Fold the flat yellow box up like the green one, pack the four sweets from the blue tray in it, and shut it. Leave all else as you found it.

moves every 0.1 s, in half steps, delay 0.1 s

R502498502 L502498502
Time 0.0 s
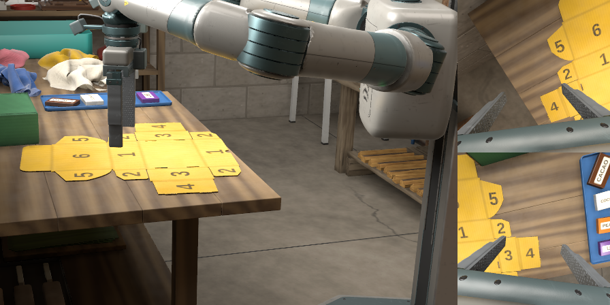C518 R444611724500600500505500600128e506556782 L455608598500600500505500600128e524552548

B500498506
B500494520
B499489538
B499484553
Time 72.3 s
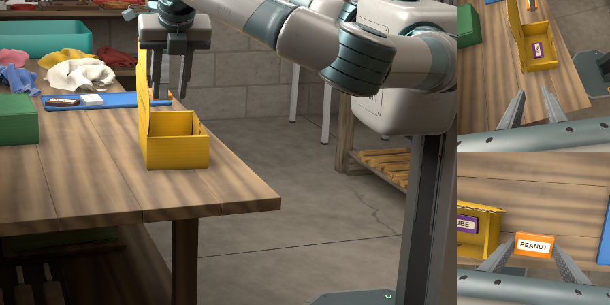C518 R466616716499600500477499597085e499539793 L477590609490588546598500520040e556556541

R538490358498506498500e458480380
R530496356e460486372
R526500354500504500500
R524506354
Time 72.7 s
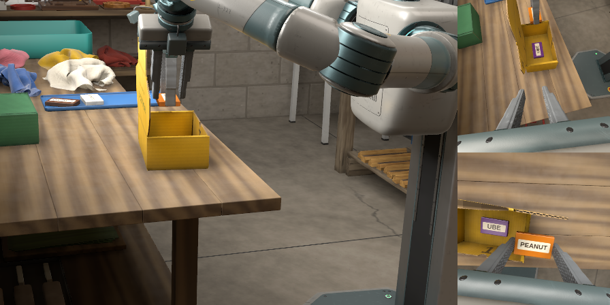C518 R471616693500600500480500598085e493535774 L477590609490588546598500520040e556556541

R522508356
R520510370498502500500e480508376
R518508392e488506396
R512506430
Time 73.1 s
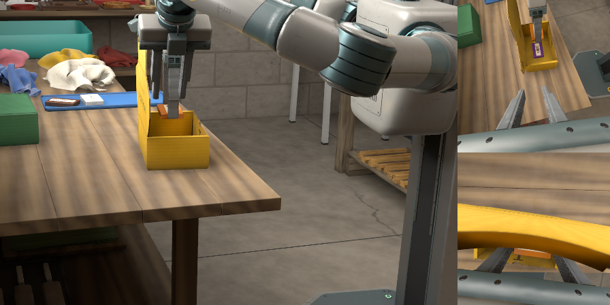C518 R474617672500600501481499598085e490535754 L477590608490588547598500520040e556556541

R508502464
hold
hold
hold
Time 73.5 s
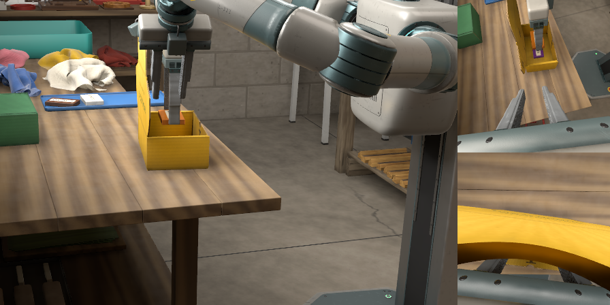C518 R474618667500600500481500598085e489536750 L477590609490588547598500520040e556556541

hold
hold
R502498502
R502498504
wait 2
R500524504
R500550504500498500500
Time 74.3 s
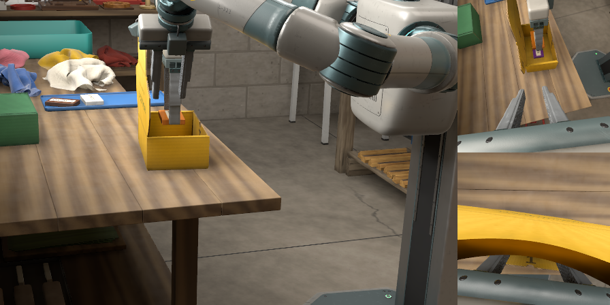C518 R475618667500600500481500598085e489536750 L477590609490588547598500520040e556556541

R500576506
R500584504
R502572504e488540494
R502554502
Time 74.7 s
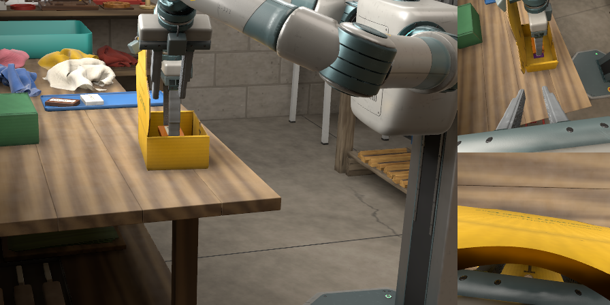C518 R474631667500600500481500598085e487543749 L477590609490588547598500520040e556556541

R502532502
hold
hold
hold
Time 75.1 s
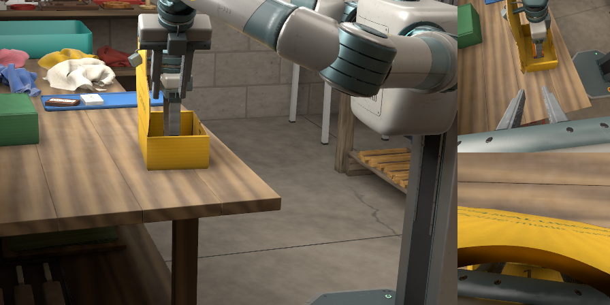C518 R474635667500600500480500598085e486545749 L477590609490588547598500520040e556556541

R502500502500500500509
hold
hold
hold
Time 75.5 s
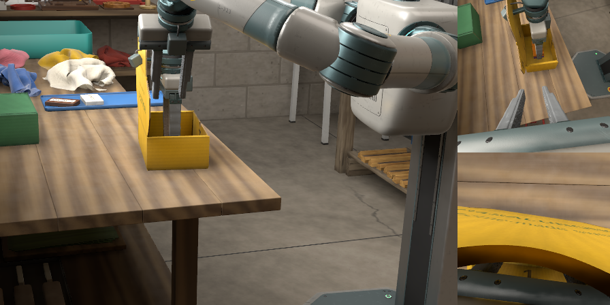C518 R474635667500600500480500598094e486545749 L477590609490588547598500520040e556556541

R502494504
R502472506
R502446508
R502420516
R502406530
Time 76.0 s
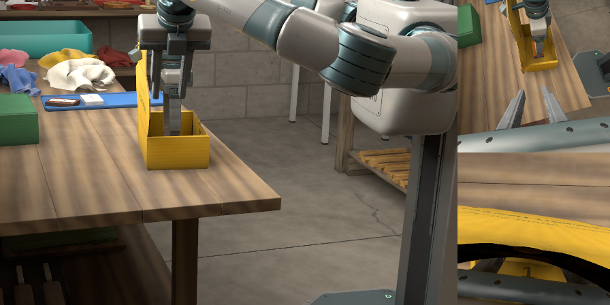C518 R474629668500600500480500598094e487542750 L477590609490588547598500520040e556556541

R500414558e518456556
R494428586e520462580
R490450612e522478604
R486468632500498500500e524492620
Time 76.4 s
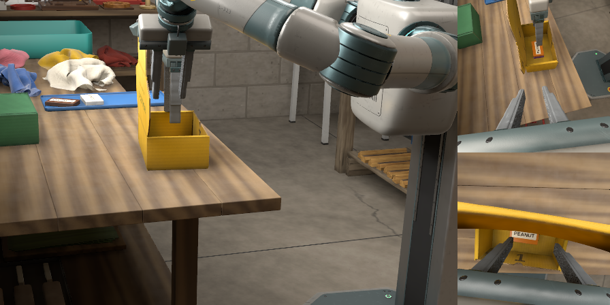C518 R474617679500600500480500598094e491535762 L477590609490588547598500520040e556556541

R482480644500496500500e528504628
R480488648500492500500e532512630
R474494646500490500500e534520622
R466500642500490500500e536526614
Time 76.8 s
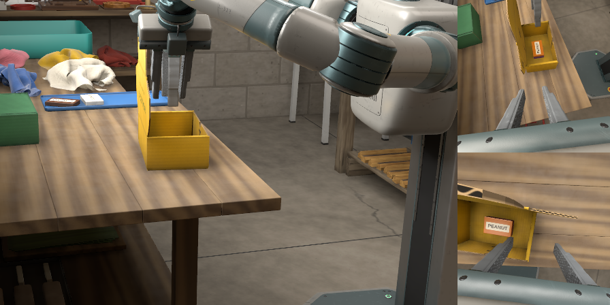C518 R470614701499600499477500597094e496536783 L477590609490588547598500520040e556556541

R448504634502490500500e532530596
R434508626502492500500e526532576
R418510620502494500500e520532560
R410510616502494500500e516532548
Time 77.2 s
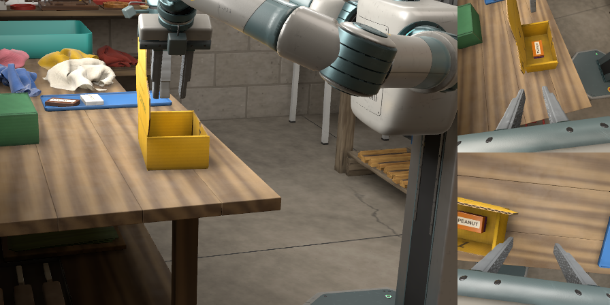C518 R461615722500600500472500596094e501541797 L477590609490588547598500520040e556556541

R406510616e512530538
R406512614500496500503e510528530
R406512614500496502500
R406512614500496502500
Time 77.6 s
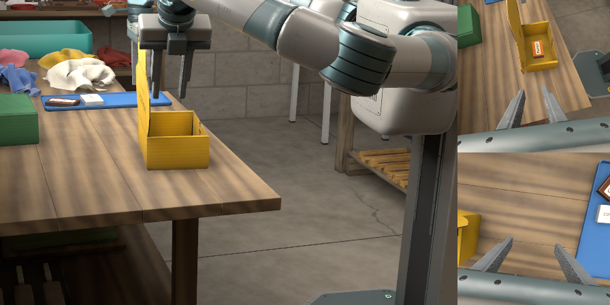C518 R446618739501600499470501595097e503545803 L477590609490588546598500520040e556556541

R406510614502494502500
R404510614
R404510614502496502500e486520486
R404512614502496502500
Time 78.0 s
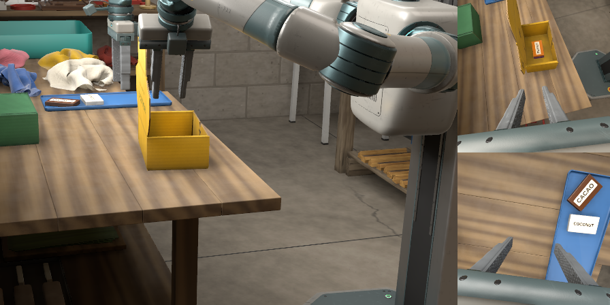C518 R431619757501600499467501595097e502549804 L477590609490588546598500520040e556556541

R406512612502496502500
R408510608502496502500
R418508598502496502500
R430506582500496502500
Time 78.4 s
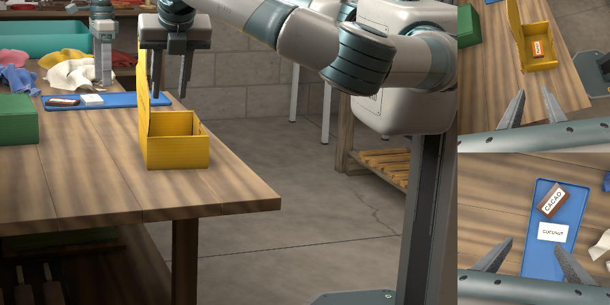C518 R416621775501600499465501594097e498553799 L477590609490588546598500520040e556556541

R454504554
hold
hold
hold
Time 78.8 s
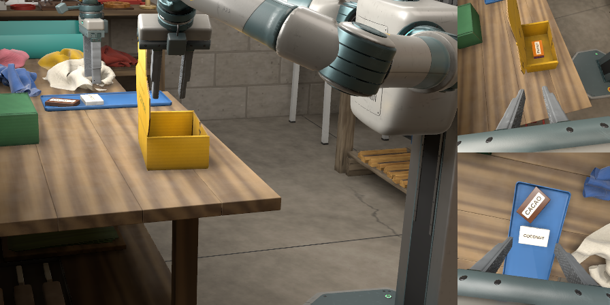C518 R410622782501600499464501593097e495556794 L477590609490588546598500520040e556556541

R502498500502500502500
hold
R502498500
R502502500
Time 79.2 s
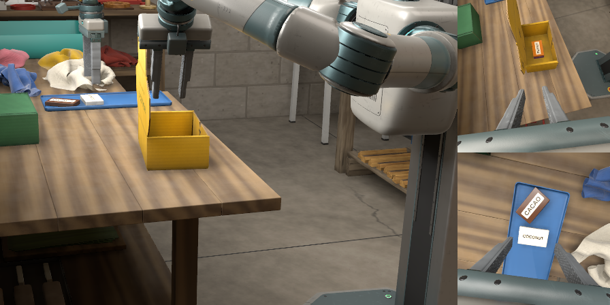C518 R410622782500600500464500593097e495556794 L477590609490588546598500520040e556556541

R502520498
R500544496
R500566496e494532492
R500574498e492536492
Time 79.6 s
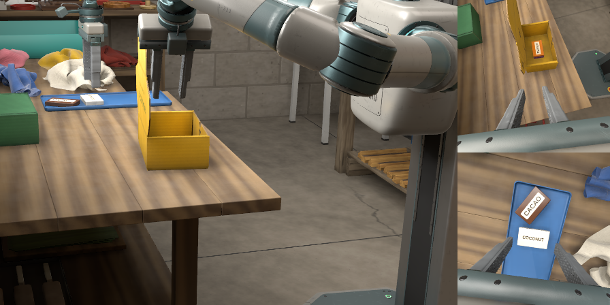C518 R410628781500600500464500593097e495558794 L477590609490588546598500520040e556556541

R502564498e492530492
R502548498
R502528500
hold
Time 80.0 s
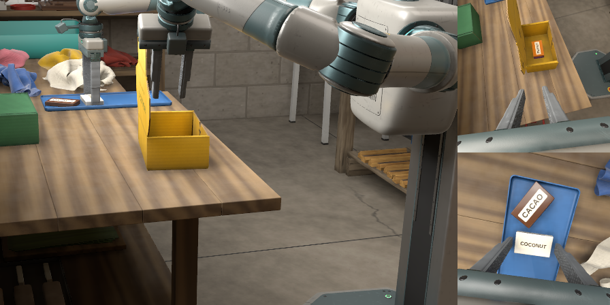C518 R409637781500600500464500593097e494562794 L477590609490588546598500520040e556556541

hold
hold
R504496500502500500486
hold
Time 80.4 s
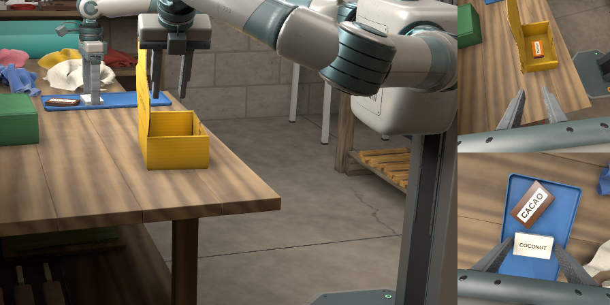C518 R409638781500600500464500593084e494563794 L477590609490588546598500520040e556556541

hold
hold
R502494498
R504482496
R508466492
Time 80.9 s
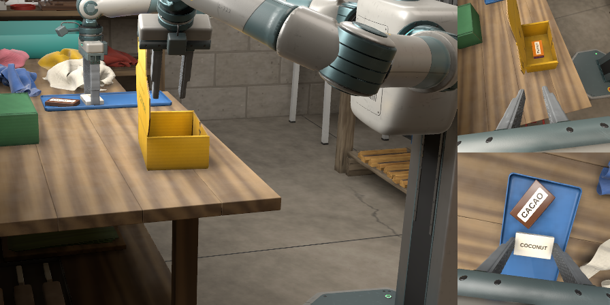C518 R409637781500600501464499593085e494562794 L477590609490588546598500520040e556556541

R520452480
R536446462
R556452436498502500500
R574460418498504500500e528464538
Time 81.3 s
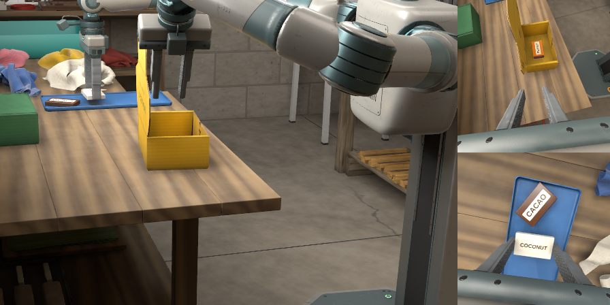C518 R412631777500600501464499593085e497558798 L477590609490588546598500520040e556556541

R586468402500506500500e528464534
R594472396500506500500e522466526
R596474392e516472516
R596476392498504498500e512474508
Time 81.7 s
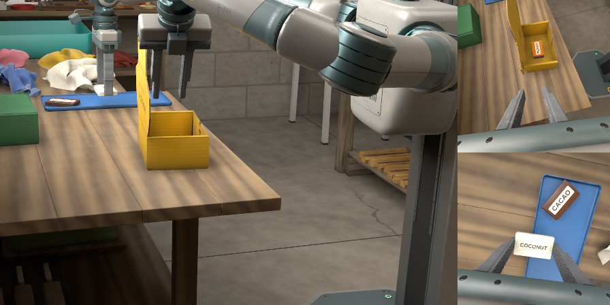C518 R425626763499600501467499594085e501552804 L477590609490588547598500520040e556556541

R596476390498504498500
R596476390498506498500
R598476390
R598476390498506498500e492474476
